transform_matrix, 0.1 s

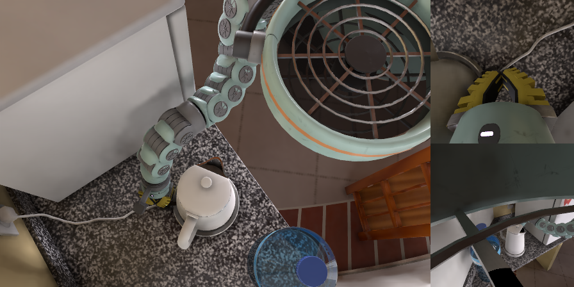R 438 418 52, 3 37 -93, 100 -2 3, 0. Camera 264 518 1034, 5 -27 -96, -98 -18 0
matrix: 0.011 0.999 0.033 0.438 0.929 -0.023 0.370 0.418 0.370 0.026 -0.929 0.052; gripper: 0.000

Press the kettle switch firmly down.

matrix: 0.007 0.996 0.091 0.444 0.935 -0.039 0.354 0.418 0.356 0.083 -0.931 0.084; gripper: 0.040
